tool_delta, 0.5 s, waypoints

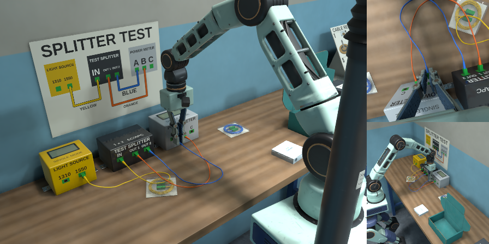R -40 560 1002, -1 100 -1, -81 -1 -59, 8. Base. Camera 617, -2 45 90, 100 4 0

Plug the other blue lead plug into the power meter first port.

R492500499501499500492 B500500500
